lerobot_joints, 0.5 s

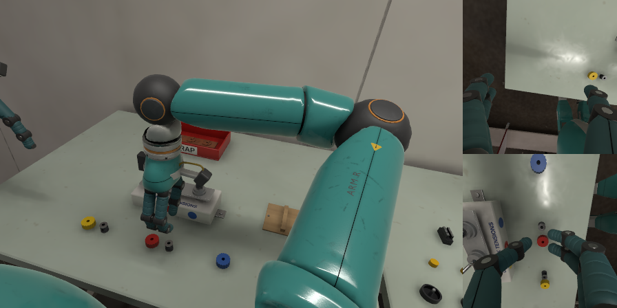R joints 129 56 -72 123 108 -90 -77, 380 -54 90, -1 1 -100, -99 12 1, 22, tips 0 -20 146, 12 19 146, -12 19 146. L joints 150 98 -96 113 -64 101 -44, 430 318 180, 0 0 -100, 0 -100 0, 126, tips 0 75 145, 12 -74 147, -12 -74 147. Torso joints 340. Base. Camera 27 -204 482, 83 9 -55, 15 -99 6
{"right_j1.pos": 128.6, "right_j2.pos": 56.2, "right_j3.pos": -72.3, "right_j4.pos": 122.5, "right_j5.pos": 108.5, "right_j6.pos": -90.1, "right_j7.pos": -77.2, "right_grip.pos": 18, "right_thumb_x.pos": 0.0, "right_thumb_y.pos": -20.2, "right_thumb_z.pos": 145.6, "right_index_x.pos": 11.5, "right_index_y.pos": 19.3, "right_index_z.pos": 146.4, "right_middle_x.pos": -11.5, "right_middle_y.pos": 19.5, "right_middle_z.pos": 146.4, "left_j1.pos": 150.4, "left_j2.pos": 97.7, "left_j3.pos": -95.7, "left_j4.pos": 112.7, "left_j5.pos": -63.8, "left_j6.pos": 100.5, "left_j7.pos": -43.6, "left_grip.pos": 100, "left_thumb_x.pos": 0.0, "left_thumb_y.pos": 75.1, "left_thumb_z.pos": 145.4, "left_index_x.pos": 11.5, "left_index_y.pos": -74.0, "left_index_z.pos": 146.5, "left_middle_x.pos": -11.5, "left_middle_y.pos": -74.1, "left_middle_z.pos": 146.5, "t1.pos": 340.4, "forward.pos": 0.0, "left.pos": 0.0, "turn_left.pos": 0.0}

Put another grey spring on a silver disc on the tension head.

{"right_j1.pos": 124.3, "right_j2.pos": 54.9, "right_j3.pos": -76.0, "right_j4.pos": 125.0, "right_j5.pos": 101.9, "right_j6.pos": -86.2, "right_j7.pos": -75.4, "right_grip.pos": 18, "right_thumb_x.pos": 0.0, "right_thumb_y.pos": -19.9, "right_thumb_z.pos": 145.5, "right_index_x.pos": 11.5, "right_index_y.pos": 19.4, "right_index_z.pos": 146.3, "right_middle_x.pos": -11.5, "right_middle_y.pos": 19.0, "right_middle_z.pos": 146.3, "left_j1.pos": 150.4, "left_j2.pos": 97.7, "left_j3.pos": -95.6, "left_j4.pos": 112.7, "left_j5.pos": -63.8, "left_j6.pos": 100.6, "left_j7.pos": -43.6, "left_grip.pos": 100, "left_thumb_x.pos": 0.0, "left_thumb_y.pos": 75.1, "left_thumb_z.pos": 145.4, "left_index_x.pos": 11.5, "left_index_y.pos": -74.0, "left_index_z.pos": 146.5, "left_middle_x.pos": -11.5, "left_middle_y.pos": -74.0, "left_middle_z.pos": 146.5, "t1.pos": 340.4, "forward.pos": 0.0, "left.pos": 0.0, "turn_left.pos": 0.0}
